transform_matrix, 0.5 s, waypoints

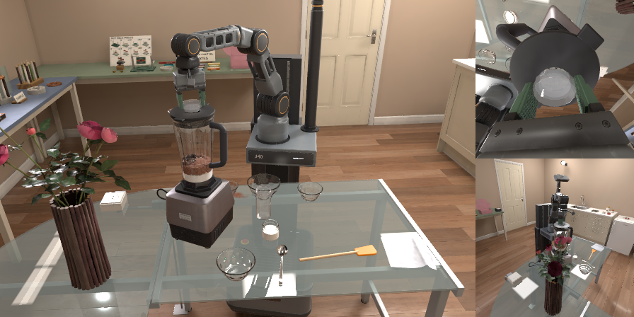R 472 -238 532, -1 0 -100, 50 -86 -1, 63. Base. Camera 1635 140 927, -88 -17 -45, -18 98 -3
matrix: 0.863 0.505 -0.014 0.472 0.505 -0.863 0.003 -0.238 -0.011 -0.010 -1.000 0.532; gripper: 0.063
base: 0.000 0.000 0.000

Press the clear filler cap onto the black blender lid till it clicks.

matrix: 0.863 0.505 -0.014 0.472 0.505 -0.863 0.003 -0.238 -0.010 -0.010 -1.000 0.519; gripper: 0.053
